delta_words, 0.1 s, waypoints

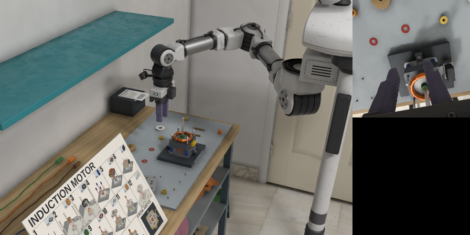R -33 757 1483, 0 100 -1, 39 1 92, 34. Base. Camera 1733, 1 46 89, 100 -2 0

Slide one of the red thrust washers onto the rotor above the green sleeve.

R left 28 down 37 away 7 tipaway 0 B500500500
